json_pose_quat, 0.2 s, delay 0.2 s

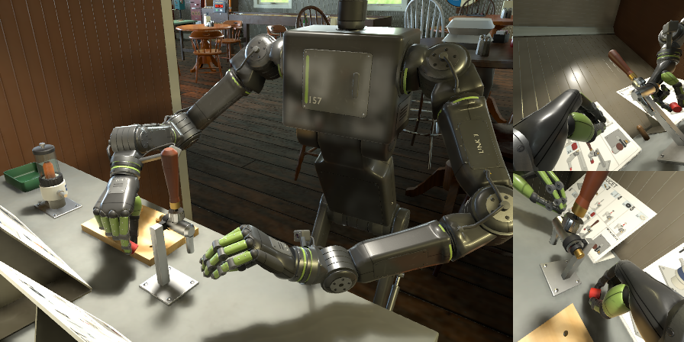R 548 -237 918, 13 14 -98, 86 47 18, 6, tips 15 33 124, 16 62 125, 7 45 63, -10 42 56, -22 42 51. L 565 -14 970, 65 -69 -32, -22 23 -95, 0, tips 15 -41 124, 21 -51 125, 4 -50 125, -12 -51 122, -28 -53 109. Base. Camera 979 357 1393, -76 -50 -42, -54 84 -2
{"right": {"position": [0.548, -0.237, 0.918], "rotation": [0.023, 0.505, 0.857, 0.094], "gripper": 0.006, "thumb": [0.015, 0.033, 0.124], "index": [0.016, 0.062, 0.125], "middle": [0.007, 0.045, 0.063], "ring": [-0.010, 0.042, 0.056], "little": [-0.022, 0.042, 0.051]}, "left": {"position": [0.565, -0.014, 0.970], "rotation": [0.215, -0.303, 0.755, -0.540], "gripper": 0.000, "thumb": [0.015, -0.041, 0.124], "index": [0.021, -0.051, 0.125], "middle": [0.004, -0.050, 0.125], "ring": [-0.012, -0.051, 0.122], "little": [-0.028, -0.053, 0.109]}, "base": [0.000, 0.000, 0.000]}

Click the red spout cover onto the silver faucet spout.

{"right": {"position": [0.472, -0.232, 0.915], "rotation": [0.197, 0.410, 0.890, 0.030], "gripper": 0.000, "thumb": [0.017, 0.048, 0.119], "index": [0.018, 0.046, 0.119], "ring": [-0.010, 0.042, 0.057], "little": [-0.021, 0.042, 0.051]}, "left": {"thumb": [0.016, -0.044, 0.123], "index": [0.021, -0.048, 0.125]}}
